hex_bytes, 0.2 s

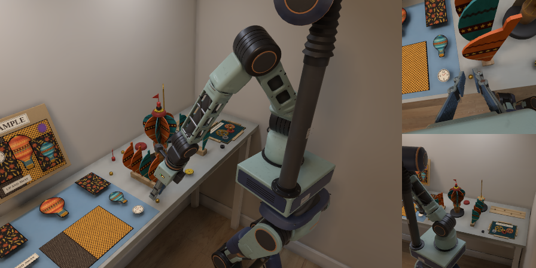R -140 746 809, -38 90 21, 50 1 87, 24. Base. Camera 794, 2 52 85, 100 -3 0

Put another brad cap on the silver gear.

7BA802898800800800D37800800800
